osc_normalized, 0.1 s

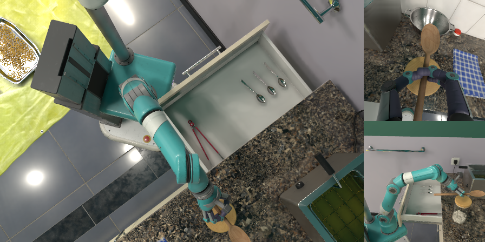R 462 -339 366, 61 -49 -62, -45 -86 25, 0, tips 0 -9 109, 10 -5 104, -10 10 111. Camera 309 -195 1302, -3 10 -99, 97 25 -1

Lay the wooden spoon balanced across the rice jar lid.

[0.002, -0.012, -0.032, 0.010, 0.016, -0.009, 1.00, 0.000, -0.009, 0.020, 0.000, 0.004, 0.008, 0.000, 0.000, 0.000]
